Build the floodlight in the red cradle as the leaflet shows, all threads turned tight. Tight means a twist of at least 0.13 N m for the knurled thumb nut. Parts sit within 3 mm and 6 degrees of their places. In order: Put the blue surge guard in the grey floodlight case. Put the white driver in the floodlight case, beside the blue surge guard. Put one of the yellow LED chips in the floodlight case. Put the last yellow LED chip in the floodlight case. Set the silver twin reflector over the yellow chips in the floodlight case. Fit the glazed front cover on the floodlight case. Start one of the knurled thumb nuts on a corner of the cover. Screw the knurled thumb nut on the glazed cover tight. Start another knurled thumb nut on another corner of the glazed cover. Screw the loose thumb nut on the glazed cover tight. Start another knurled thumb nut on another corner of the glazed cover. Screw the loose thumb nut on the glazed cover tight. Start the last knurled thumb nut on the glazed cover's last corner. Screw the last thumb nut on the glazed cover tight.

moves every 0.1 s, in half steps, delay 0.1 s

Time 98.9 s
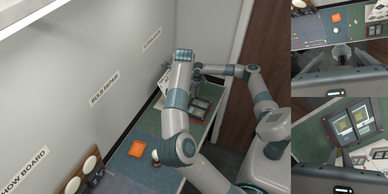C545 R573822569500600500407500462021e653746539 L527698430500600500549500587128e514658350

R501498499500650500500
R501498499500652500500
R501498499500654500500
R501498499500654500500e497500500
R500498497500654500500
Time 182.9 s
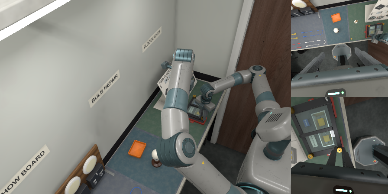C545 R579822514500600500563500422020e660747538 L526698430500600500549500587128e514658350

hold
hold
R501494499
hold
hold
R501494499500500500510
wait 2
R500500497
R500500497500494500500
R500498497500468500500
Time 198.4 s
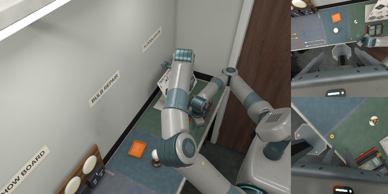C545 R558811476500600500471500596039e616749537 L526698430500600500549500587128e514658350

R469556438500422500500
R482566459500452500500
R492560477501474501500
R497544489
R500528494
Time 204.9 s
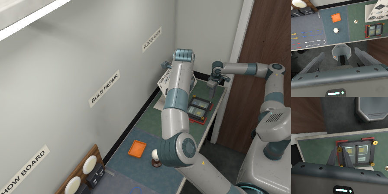C545 R601811553500600500431500427020e683740531 L527698430500600500549500587128e514659350

R501546496
R500542497
R500532497
R500522497
R500514497
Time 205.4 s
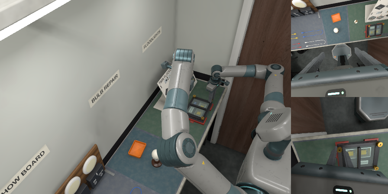C545 R601819553500600499431500427020e683741531 L527698430500600500549500587128e514659350

hold
hold
R501500499
hold
hold
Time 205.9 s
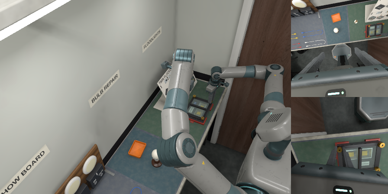C545 R601821553500600500431500427020e682741531 L527698430500600500549500587128e514659350

hold
R500500497
R500502497500504500500
R500502497500528500500
R500502497500558500500
R500500497500594500500
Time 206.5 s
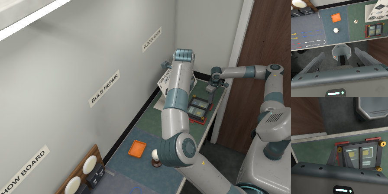C545 R601821553500600499426500432020e682741531 L527698430500600500549500587128e514659350

R500498497500622500500
R500498497500640500500
R500498497500650500500
R500498497501652499500
R500498497500654500500
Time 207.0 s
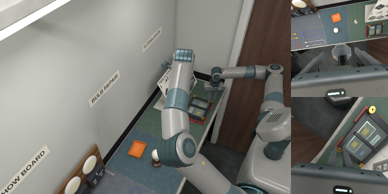C545 R601822553500600500401500511020e683742531 L527698430500600500549500587128e514659350

R500498497500654500500
R500498497500654500500
R500498497500654500500
R499498496500654500500
R499498496500654500500
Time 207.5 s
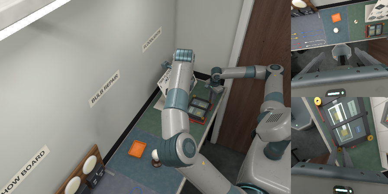C545 R601822553500600500469500595020e683742531 L527698430500600500549500587128e514659350

R499498496500654500500
R499498496500654500500
R500498497500654500500
R499498499500654500500
R499498499500654500500
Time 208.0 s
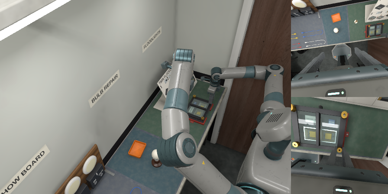C545 R601822553500600500559500581020e682742531 L527698430500600500549500587128e514659350

R499498499500654500500e497496503
R499498499501654501500
R499498499501654501500
R499498499501654501500
R499498499501654501500
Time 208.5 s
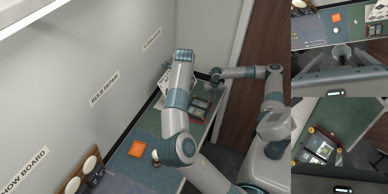C545 R601822553500600500599500489020e682741531 L527698430500600500549500587128e514658350

R500498497500654500500
R500498497500654500500
R500498497501650501500
R500498497501622501500
R500498497500588500500
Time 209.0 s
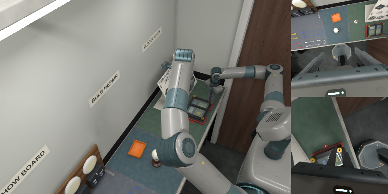C545 R601822553500600500534500406020e682741531 L526698430500600500549500587128e514658350

R500498497500552500500
hold
hold
hold
hold
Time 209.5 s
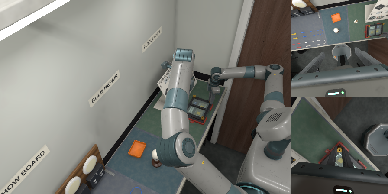C545 R601822553500600500512500401020e682741531 L527698430500600500549500587128e514658349

hold
R500498497500500500510
hold
hold
hold
R501496499500484500500
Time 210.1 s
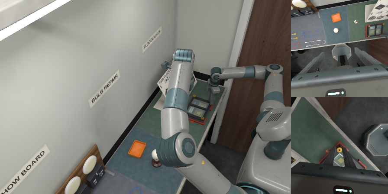C545 R601822553500600500512500401030e682741531 L526698430500600500549500587128e514658349

R501496499500454500500
R501496499500418500500
R500498497500386500500
R500498497500364500500
R500498497500352500500
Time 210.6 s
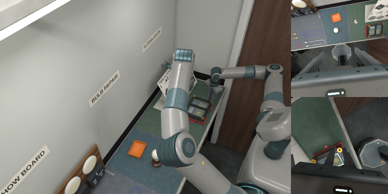C545 R601822553500600500554500416030e682741531 L527698430500600500549500587128e514658349

R500496497500346500500
R500496497500344500500
R503498497500344500500
R501498499500344500500
R501498499500344500500
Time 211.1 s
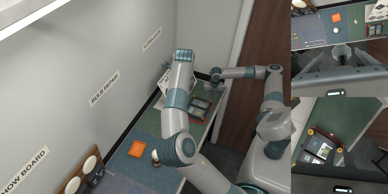C545 R601822553500600500600500504030e682742531 L527698430500600500549500587128e514658349

R500496497500344500500
R500496497500344500500
R500498497500344500500
R500498497500344500500
R500498497500344500500
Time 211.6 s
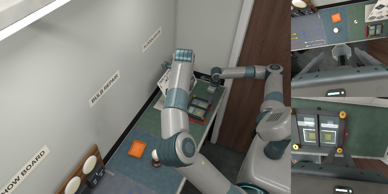C545 R601822553500600500536500593030e682742531 L527698430500600500549500587128e514658349

R501496499500344500500
R501496499500344500500
R501498499501344501500
R500498497501344501500
R501498496501342501500
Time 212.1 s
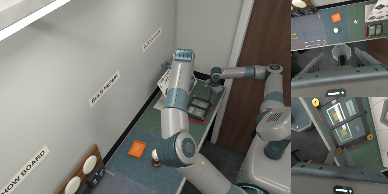C545 R601822553500600500444500583030e682742531 L527698430500600500549500587128e514658349

R500496497500342500500
R501496499500344500500
R500498497500344500500
R500498497500344500500
R500498497501344501500
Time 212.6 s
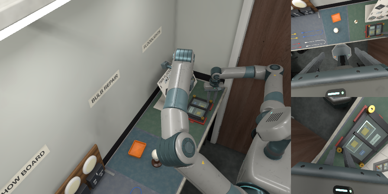C545 R601822553500600499400500491030e682742531 L526698430500600500549500587128e514658349

R501496499501344501500
R501496499501356501500
R503496497500386500500
R501498496500422500485
R500498497500456500500
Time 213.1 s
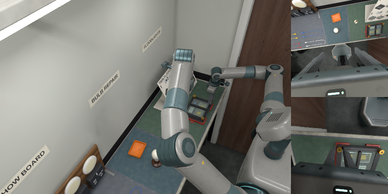C545 R601822553500600500449500414030e683742531 L527698430500600500549500587128e514658349

hold
hold
R500498497500508500493
R500498497500538500504
R500498497500574500500
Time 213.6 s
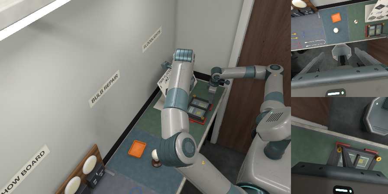C545 R601822553500600500459500409020e682742531 L527698430500600500549500587128e514658350

R500498497500608500500
R500498497500634500500
R500498497500646500500
R500498497500652500500
R500498497500654500500
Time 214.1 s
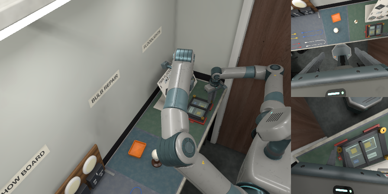C545 R601822553500600500407500464020e683742531 L527698430500600500549500587128e514658350

R500498497500656500500
R500498497500656500500
R500498497500656500500e496500501
R500498497500656500500
R500498497500656500500
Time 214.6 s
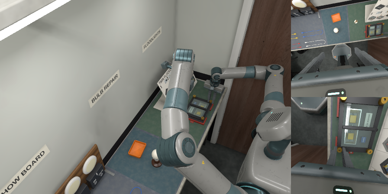C545 R601822553500600500430500572020e683742531 L527698430500600500549500587128e514658349

R500498497500658500500
R500498497500658500500
R500498497500656500500
R500498497500656500500
R500498497500656500500
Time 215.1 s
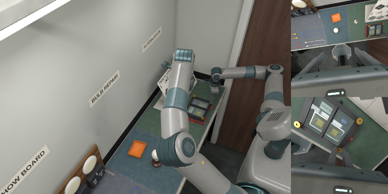C545 R601822553500600500518500598020e682742531 L527698430500600500549500587128e514657349

R500498497500656500500
R500498497500656500500
R500498497500656500500
R500498497500656500500
R500498497500656500500
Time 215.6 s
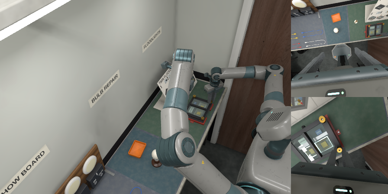C545 R601822553500600500595500532020e682742531 L527698430500600500549500587128e514657349

R500498497500656500500
R500498497500656500500
R500498497500656500500
R500498497500656500500
R500498497500650500500
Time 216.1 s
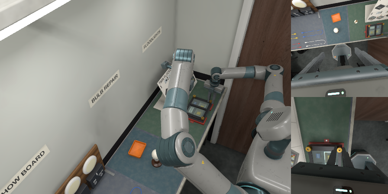C545 R601822553500600500574500433020e682742531 L527698430500600500549500587128e514657349

R500498497500622500500
R500498497500588500500
R500498497500550500500
hold
hold
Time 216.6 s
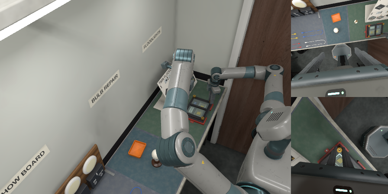C545 R601822553500600500514500401020e682742531 L527698430500600500549500587128e514657349

hold
hold
R500498497500500500510
R500498497500500500509
hold
